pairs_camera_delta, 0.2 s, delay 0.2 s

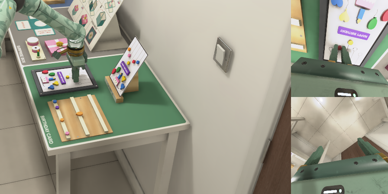R -159 399 943, -10 80 60, 14 -58 80, 110. L -289 -79 1899, -10 80 59, -37 -58 72, 13. Base. Camera 1941, 10 -80 -60

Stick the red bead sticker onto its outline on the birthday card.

R: position x=+1 y=-1 z=+1 | L: position x=+0 y=+4 z=+3 rotation rx=+0.0 ry=+0.0 rz=+0.0 grip=+15 | base forward=+0 left=+0 turn_left=+0.0
